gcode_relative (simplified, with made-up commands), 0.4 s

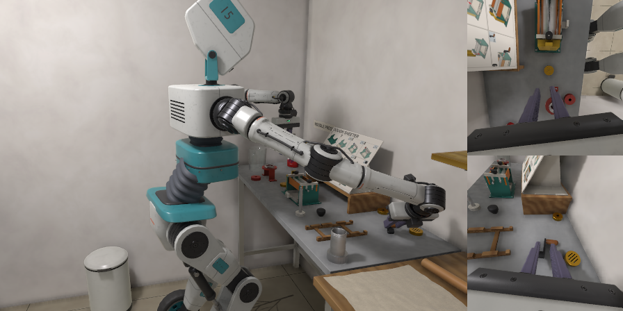R 508 -491 32, 35 68 -64, 89 -45 0, 26. L 486 111 156, 0 0 -100, -100 4 0, 26. Base. Camera -431 -1195 536, 43 87 -24, 90 -44 -1

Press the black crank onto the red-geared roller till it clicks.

T1 G91 G1 X4.4 Y8.9 Z-8.7
